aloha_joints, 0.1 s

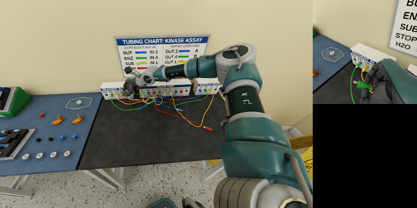R joints 104 41 -124 87 -78 17 -126, 663 -71 155, -3 61 -79, 100 1 -3, 0, tips 16 36 105, 18 57 108, 7 45 63, -10 43 56, -22 42 51. Torso joints 725. Base. Head -24 46. Camera 129 -38 597, 63 -28 -72, -40 -91 0
[1.818, 0.713, -2.162, 1.523, -1.369, 0.301, -2.194, 0.00, 0.016, 0.036, 0.105, 0.018, 0.057, 0.108, 0.007, 0.045, 0.063, -0.010, 0.043, 0.056, -0.022, 0.042, 0.051, 0.725, 0.000, 0.000, 0.000, -0.416, 0.803]

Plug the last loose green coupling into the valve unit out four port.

[1.828, 0.702, -2.170, 1.527, -1.379, 0.303, -2.172, 0.00, 0.021, 0.056, 0.093, 0.023, 0.036, 0.093, 0.007, 0.045, 0.063, -0.010, 0.043, 0.056, -0.022, 0.042, 0.051, 0.725, 0.000, 0.000, 0.000, -0.417, 0.803]
